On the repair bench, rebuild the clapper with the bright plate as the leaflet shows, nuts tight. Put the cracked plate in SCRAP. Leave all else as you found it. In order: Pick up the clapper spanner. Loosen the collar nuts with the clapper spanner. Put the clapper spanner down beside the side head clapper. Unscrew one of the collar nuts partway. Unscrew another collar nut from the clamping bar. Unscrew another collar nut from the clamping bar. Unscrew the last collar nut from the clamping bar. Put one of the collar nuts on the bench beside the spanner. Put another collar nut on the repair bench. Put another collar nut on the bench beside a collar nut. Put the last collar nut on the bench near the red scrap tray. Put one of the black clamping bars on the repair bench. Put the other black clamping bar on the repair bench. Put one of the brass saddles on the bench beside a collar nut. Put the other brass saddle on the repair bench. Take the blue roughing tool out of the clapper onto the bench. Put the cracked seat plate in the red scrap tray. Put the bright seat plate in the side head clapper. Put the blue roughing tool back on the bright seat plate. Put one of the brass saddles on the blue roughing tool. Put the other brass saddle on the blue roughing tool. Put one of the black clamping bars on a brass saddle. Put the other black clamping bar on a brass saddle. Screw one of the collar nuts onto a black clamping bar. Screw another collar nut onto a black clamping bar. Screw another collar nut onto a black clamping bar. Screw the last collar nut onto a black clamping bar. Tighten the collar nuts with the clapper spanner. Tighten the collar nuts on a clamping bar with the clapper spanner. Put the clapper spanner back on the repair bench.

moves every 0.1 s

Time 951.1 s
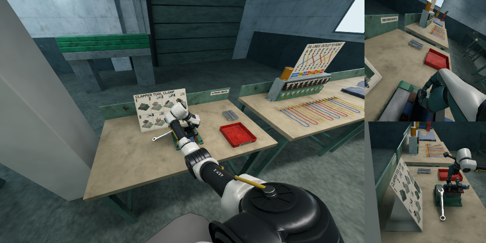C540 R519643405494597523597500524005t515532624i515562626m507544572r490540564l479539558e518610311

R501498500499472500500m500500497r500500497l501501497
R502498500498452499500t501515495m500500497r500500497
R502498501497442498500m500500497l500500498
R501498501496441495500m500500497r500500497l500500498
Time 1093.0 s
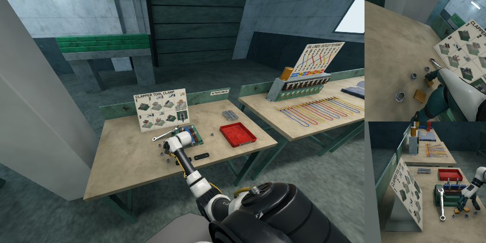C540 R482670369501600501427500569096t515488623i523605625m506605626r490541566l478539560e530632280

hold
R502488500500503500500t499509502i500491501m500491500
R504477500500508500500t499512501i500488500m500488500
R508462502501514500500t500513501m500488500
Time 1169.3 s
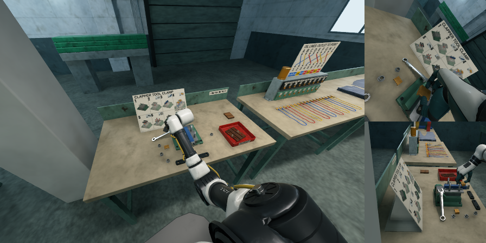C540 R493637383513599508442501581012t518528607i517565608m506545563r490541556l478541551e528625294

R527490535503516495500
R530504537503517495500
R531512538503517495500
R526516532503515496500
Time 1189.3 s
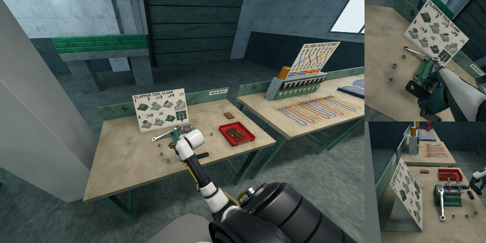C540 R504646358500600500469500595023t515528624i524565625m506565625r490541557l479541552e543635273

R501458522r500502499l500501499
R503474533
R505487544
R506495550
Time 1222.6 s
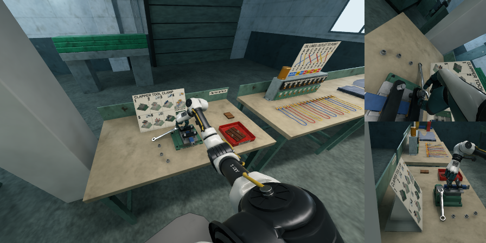C540 R500643400498597524400499496015t515526625i515568626m507543574r490540566l478539559e541607316

hold
R500498499
hold
R500498499500500499500
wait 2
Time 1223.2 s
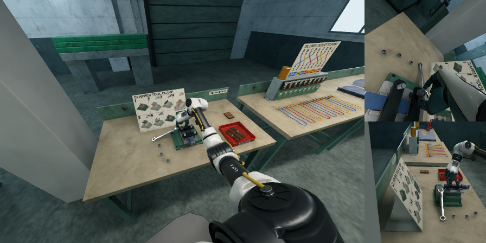C540 R500643400499597524400500496015t515526625i515568626m507543574r490540566l478539559e541607316

Rt500503500i500496500
Rt500506500i500493500
Ri501493500
Rt500505500i501493500
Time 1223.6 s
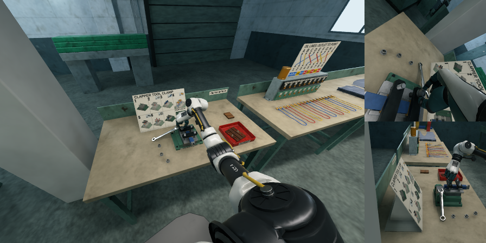C540 R500643400499597524400500496008t515530625i515563626m507543574r490540566l478539559e541607316

Rt500505500i500498500
Rt501505499i501493498
Rt501510497i502488496m500500498r500501498l501500498
R500499498t502516494i503482493m500500497r500500497
R500499498500501500500m500500497r500500497l501501497
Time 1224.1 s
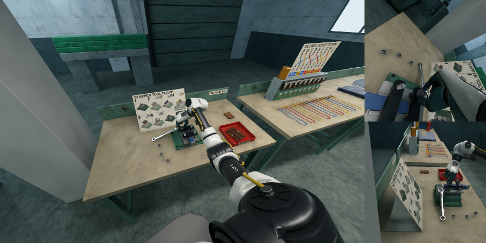C540 R500643400499597524400500496005t515532625i516561626m507543572r490540564l479539558e541607316

R500498498499515500500m500500497r500500497
R499498499496534501500m500500497r500500497l501500498
R499498499494549502500m500500497r500500497l500500498
R499498500492555504500
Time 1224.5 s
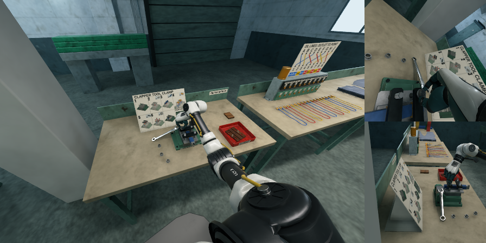C540 R500643400506598518406500533005t514532624i515561626m507544569r490540561l479540555e541612311

R500498500492557506500m500500497r500501497l500500498
R500498501492558508500
R501498500493559511500m500500497r500501497l500501498
R501498499495559513500
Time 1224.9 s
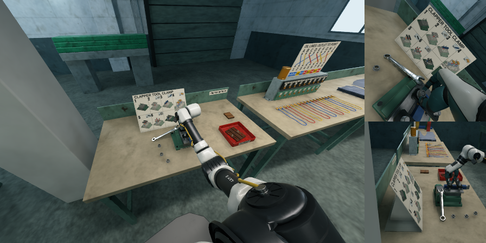C540 R501643400504600503447499585005t514532624i515560625m507544566r490541558l479540553e534618306

R502499498498560514500i503484495m500501498r500501498
R501499498500560513500m500501498l500501499
R500499497502560512500
R499499497504560510500t504515495r499502499
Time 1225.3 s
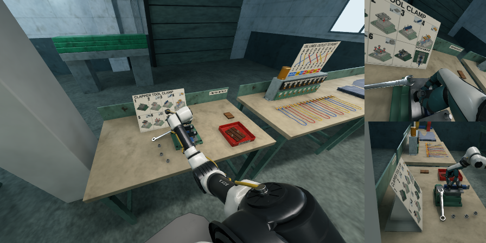C540 R501643400486599505534500594006t513532624i517560626m507545563r490542556l478542551e525620302

R498499496505560507500
R497499497504560504500
R496499498503555502500t506516495
R496498499502547500500
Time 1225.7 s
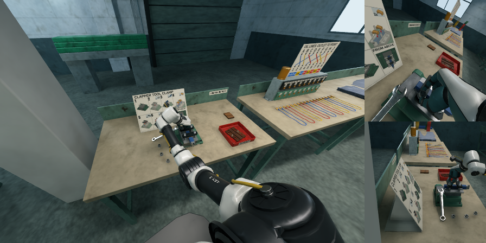C540 R501643400489597522590501543006t512532624i517560626m507545563r490543556l478542551e511613305

R497498499501540500500
R497498500500534500500
R498498500500522500500t508516495
hold
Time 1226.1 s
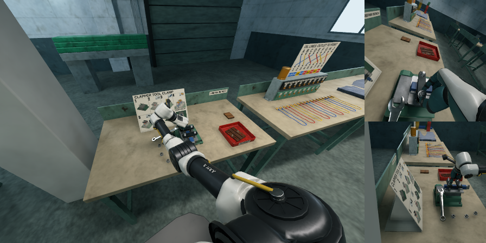C540 R501643400500597525600500498005t513532624i516560626m507545563r490543556l478542551e503599313

hold
hold
R500498500500495500500t505512497i501488496
R500498501500488500500t501504499i500496499
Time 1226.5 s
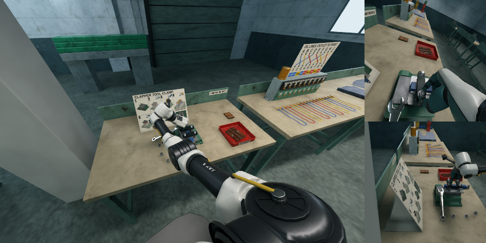C540 R501643400501597525600500498006t514532624i516560626m507545563r490543556l478542551e502599313

R500498501500476500500t500499500i500501500
R501498501500465500500t500497500i501503500
R502498500499456500500t500495500i500504500
R502498499498450499500t501493500i500507499m500499505r500498504l501498502
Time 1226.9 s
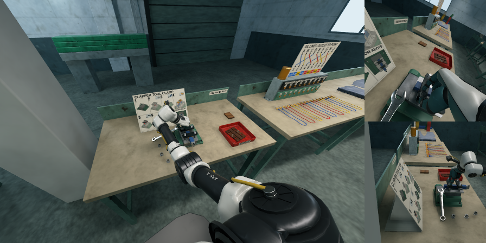C540 R501643400490597522592500540011t514528624i516564626m507545563r490543556l478542551e510612305

R501498500497446497500t501495500i499505499m500498507l501497503
R501497500496443495500t501499500i499502499m499498507r500498507l501498506
R500497501496443492500i499500500m499500506r500500504
R498497501497443490500r500500504l500500503
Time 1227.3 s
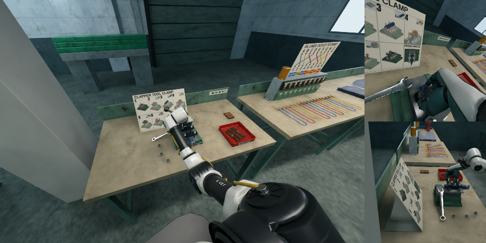C540 R501643400486599507540499592016t514525624i515569625m506542571r490541562l479539557e523620302

R497498501498442488500m500500502l500500502
R497498500500442487500i500499500m500501502r500500502
R497498498503443487500r500500502l500500502
R498498497505442488500
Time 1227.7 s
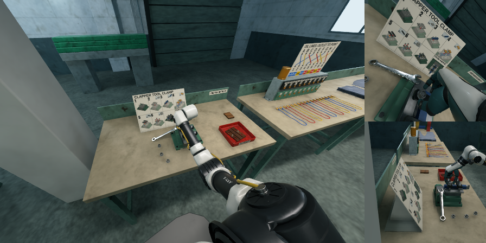C540 R500643400501600501464499593016t515525624i515569625m506543574r490541565l478539559e533618305

R499498497507442490500r500499501
R500498497508442492500
R500498497509443495500
R501498497508444497500
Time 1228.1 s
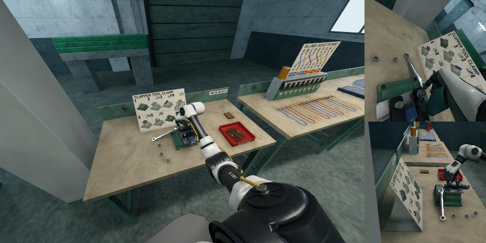C540 R500643400508599515413500550016t515525624i515568625m506544574r490540566l478539560e540613310

R501498497506451499500
R500498498503470500500
R500498498500488500500
R500498497499498500500
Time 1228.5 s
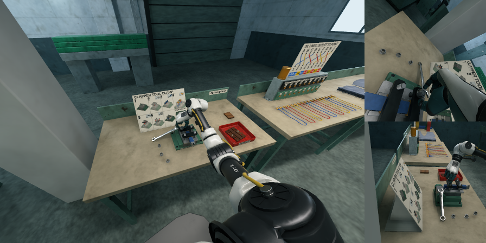C540 R500643400499597524400500497016t515525624i515568625m506544574r490540566l478539560e541607316

hold
R500498498t501501500i500498500
R500499499500500500500t501504500i500495500
Rt500504500
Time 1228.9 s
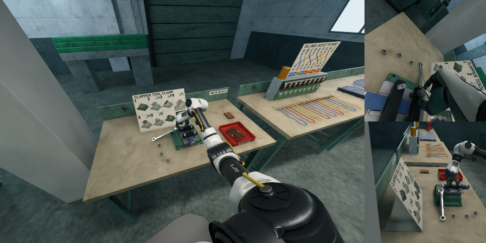C540 R500643400499597524400500496014t515527624i515567625m506544574r490540566l478539560e541607316

Rt500504500i500495500
Rt500503500i500495500
Rt500503500i500497500
Rt500503500i500500499
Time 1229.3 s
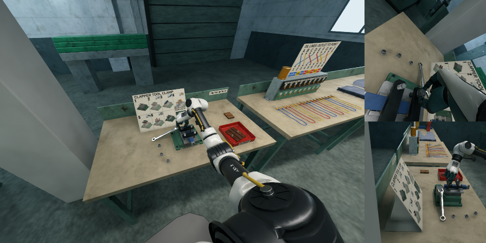C540 R500643400499597524400500496008t515531624i515563626m506544574r490540566l478539560e541607316

Rt500502500i501495499
Rt501508498i502489497m500500498r500500498l501500498
Rt501513496i502483495m500500497r500500497
Rt501514495i502483494m500500497r500500497l501501497
R500498499498514500500i503483494m500500497r500500497
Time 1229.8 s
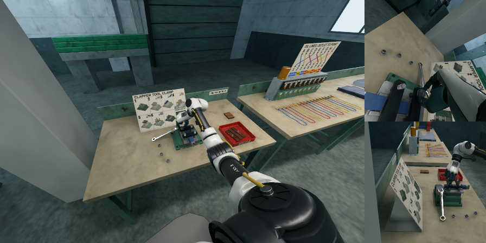C540 R500643400499597524400500497005t515532624i515561625m506544571r490540563l479539557e541607316

R499498499496534500500t502514495m500500497r500500497l501501497
R499498500494550502500m500500497r500500497
R499498500493555504500m500500497r500500497l500500498
R500498500492557506500t502514496m500500497r500501497l500500498
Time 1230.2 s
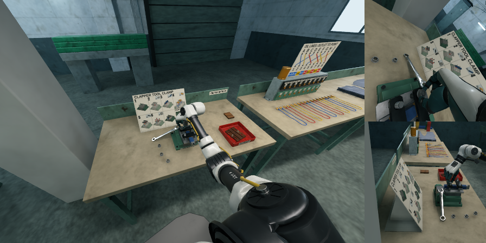C540 R500643400507599514413499550005t515532624i516561625m506544568r490540560l479540554e540614309

R500498500492558508500
R501498500493560511500m500500497r500501498l500501498
R501498499495559513500
R502499498497559513500
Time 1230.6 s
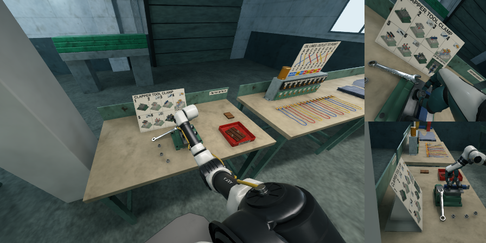C540 R501643400495600500485499599006t514531624i516560625m506544564r490541557l478541552e532619304

R501499497500559513500i502485495m500501498r500501499l500501499
R500499497502559511500t504515495
R499499496504559510500
R498499496505560507500
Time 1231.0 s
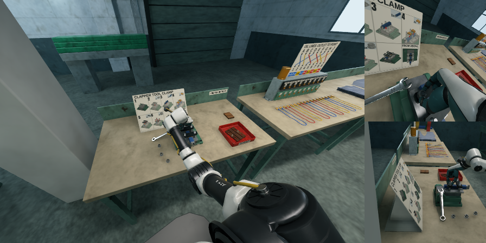C540 R501643400484598510552500585006t514531624i516560625m506545563r490542556l478542551e521619301

R497499497504560504500
R496498498503556502500
R496498499502547500500
R497498499501539500500t506515496r499501499
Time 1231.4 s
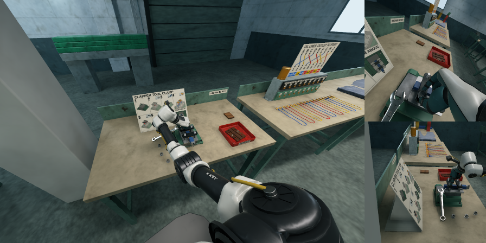C540 R501644400495597525598500522006t513532624i516560626m506545563r490542556l478542551e508609307

R497498499500533500500
R498498500499522500500
Rt508515496
hold
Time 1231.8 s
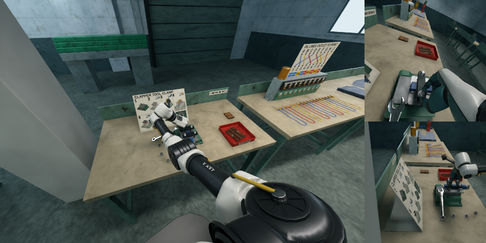C540 R501644400501597524600500497006t514532624i516561626m506545563r489543556l478542551e502598314

hold
hold
R500498500500495500500t503508498i501492498
R500498500500488500500t499500500i500500501
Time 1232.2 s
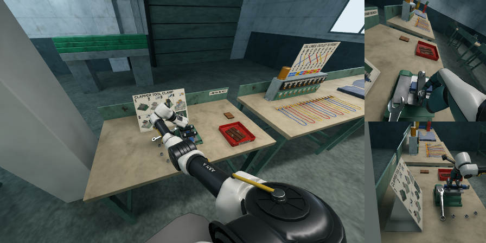C540 R501644400500597525600500501007t514532624i516561626m506545563r489543556l478542551e502598313

R501498500500476500500t500498500i500502500
R501498500500465500500t500496500i500504499
R502499499499457500500t501494500i500506499m500500502r500499502l500499501
R502498499498451499500i499506499m500498506r501497503l500500503
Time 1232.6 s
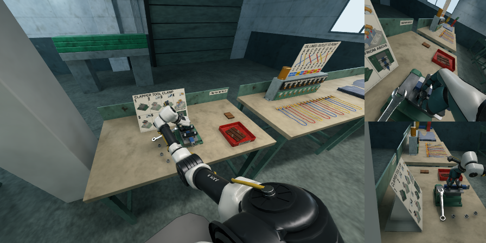C540 R501644400489597521588500547014t514527624i516567626m506545564r490542557l478541552e510612305

R502498500497445497500t500498500i499503500m500500506r500498506l500499504
R501497501496443495500i499500500m500500506r500499504l501497504
R499498501496442493500m500500502r500500503l501498505
R498497501497442490500t501500500m500500502r500500502
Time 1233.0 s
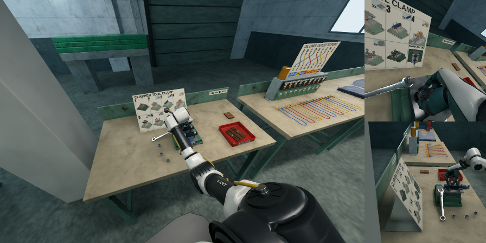C540 R501644401486599507540499592016t514526624i515568625m506544570r490540562l478539557e523620302

R497498500498442488500m500500502r500500502
R497497500500443487500r500500502l500500502
R497498499503443487500m500500502r500500502
R498498498506442488500m500500502r500500502
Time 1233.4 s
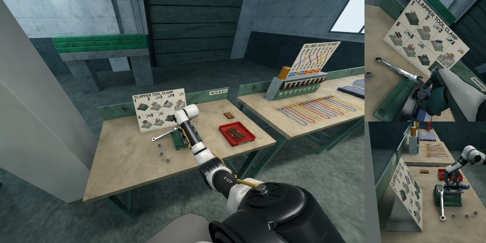C540 R500643401503600503455499589016t515526624i515568625m507544572r490540565l478539560e533618305

R498499497507443490500l501500500
R499498496508443492500r500500501
R500498496508443494500m500500501
R501498497507443497500
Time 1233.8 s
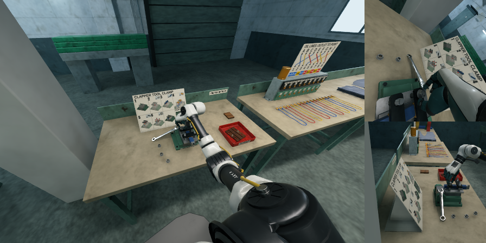C540 R500644400507598519405500532015t515526624i515568625m507544574r490540566l479539560e540614310

R502498497506450499500
R501498498503469501500
R500498498
hold
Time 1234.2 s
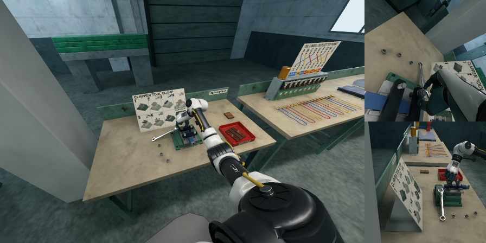C540 R500644400498597524400499496015t515526624i515568625m507544574r490540566l479539560e541607316

hold
hold
hold
Rt500504500i500495500
hold
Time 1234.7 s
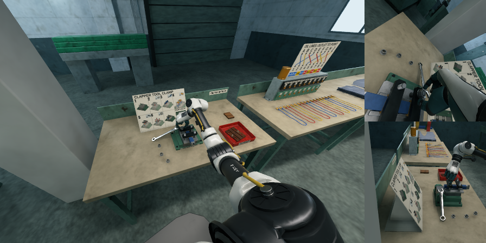C540 R500643400498597524400499496014t515526624i515567626m507544574r490540566l479539560e541607316

Ri500495500
Rt500504500i501494500
Ri501494500
Rt500503500i500499499
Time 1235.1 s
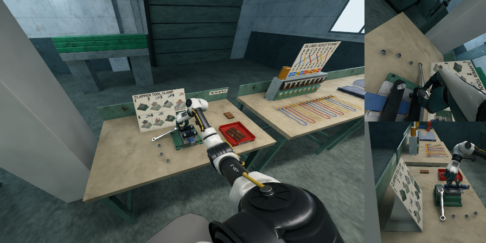C540 R500643400498597524400499496008t515530624i516562626m507544574r490540566l479539560e541607316

Rt500503499i501494498
Rt501509497i502488496m500500498r500500498l500500498
Rt501514495i503483494m500500497r500500497
Ri502483494m500500497r500500497l501500497
R500498498500506499500t501514496m500500497r500500497
R500498499498524500500m500500497r500500497l501501497
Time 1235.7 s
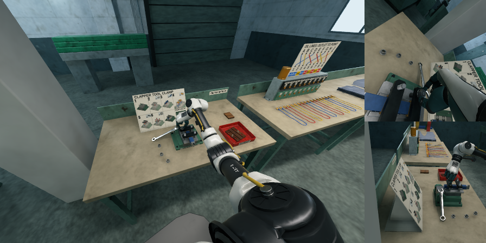C540 R500644400499597524400500499006t515532624i515561625m507544571r490540562l479539557e541607316

R499498499495542501500m500500497r500500497
R499498500493552503500m500500497r500500497l500500498
R499498501492556504500m500500497r500501497l500500498
R500498501491558507500
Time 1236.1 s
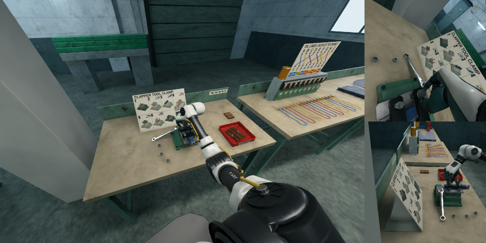C540 R500644401508599512419499558006t515532624i515561625m507544567r490540559l479540554e539615309

R501498500492558510500t502514496m500500497r500501498l500501498
R502498500494559512500
R502499499496559513500
R501499498499560513500m500501498r499501499l500501499
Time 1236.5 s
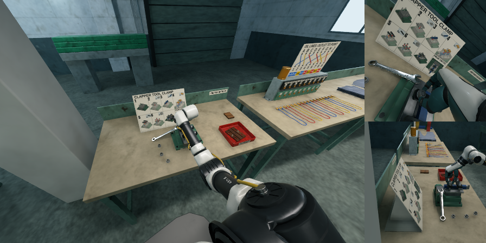C540 R501644401496600500484499599006t515531624i516560625m507545564r490541557l479541552e531619304

R501499497501560513500
R500499496504560511500
R499499496505560508500t504515495i503486495r500502499
R497499496504559505500
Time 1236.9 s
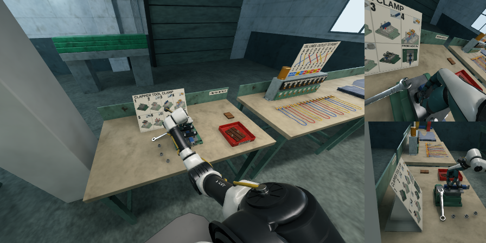C540 R501644400484598513561500579007t514531624i516560625m507546563r490542556l478542551e520619301

R497499497503558503500
R496498498502551501500
R496498499501543500500
R497498500500537500500
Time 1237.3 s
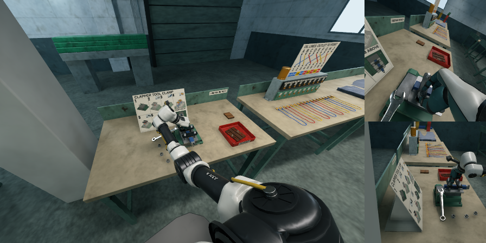C540 R501644400494597524598500522006t513532624i517560625m507546563r490543556l478542551e507608308

R498498500500528500500t506515496i501485495
R498498500500516500500
Rt508515496
hold
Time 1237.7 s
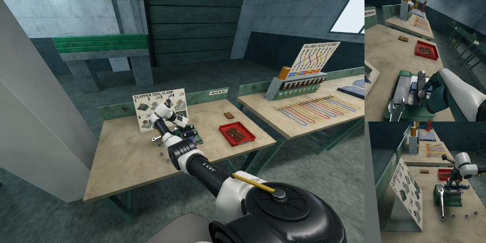C540 R501644400501597525600500496006t513532624i515561626m507545563r490543556l478542551e502598314

hold
R500498500500494500500t503507498i501492498
R500498500500488500500t499500500i500501500
R501498500499476500500t499498500i500502500
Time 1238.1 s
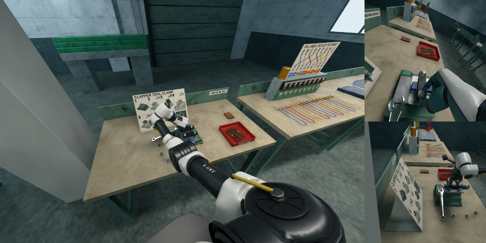C540 R501644400499597525600500503007t514531624i515562626m507545563r490543556l478542551e503601312

R501498500499465500500t499496500i500504500
R502499499499456500500t500494500i500506500m500500502r500499502l500499501
R502499499498450499500t501495500m500498506r500496504l500499504
R502498500497445497500t502498500i500502499m500499504r500499505l500499503
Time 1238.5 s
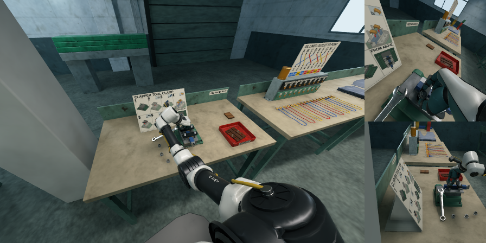C540 R501644400487597519583500555015t513526624i515568626m507545565r490542558l478541553e513615303

R501497501496443495500m499499508r500499503l501499505
R499497501496443492500m499500503r500501504
R498497501497442490500r500500504l500500503
R497498500498442488500m500500502l500500502
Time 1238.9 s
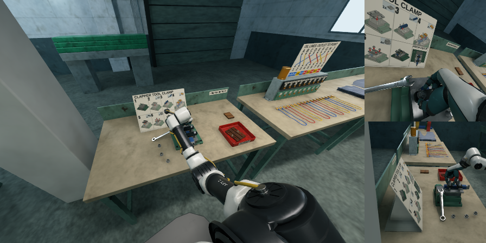C540 R501644401489599503522499598015t515526624i515568625m506544570r490541563l478540557e526620302

R497498500500442487500m500499503r500500502
R497498498503442487500r500500502
R498498498506443488500m500500502l501500501
R498498497507443490500r500499501
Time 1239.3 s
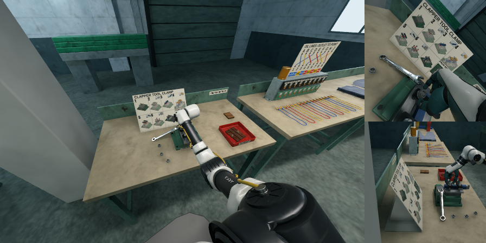C540 R501644401503600503455499589015t515526624i515568625m506543573r490541565l478540559e535618306

R499498496508443492500m500501501l500499501
R500498496508443494500
R501499497507443497500
R501498498505451499500
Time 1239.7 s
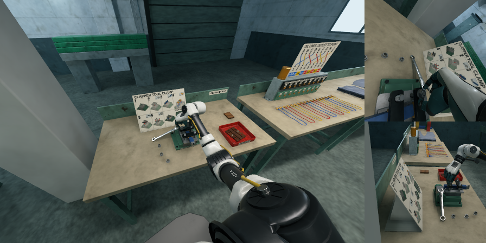C540 R500644400505598521403500523015t515526624i515568625m506543574r490540566l478539560e541611312

R501498498503469501500
hold
hold
hold
